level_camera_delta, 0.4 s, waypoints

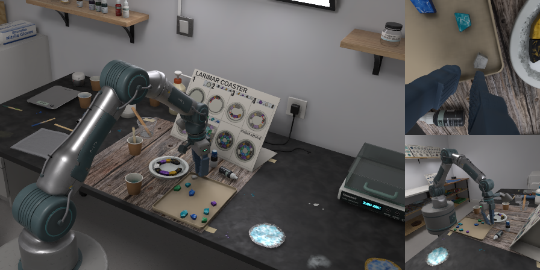R 46 995 1520, 14 99 6, -44 0 90, 17. Base. Camera 1034, 3 49 87, 100 -5 0

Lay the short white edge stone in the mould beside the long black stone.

R493513495499499500500 B500501500
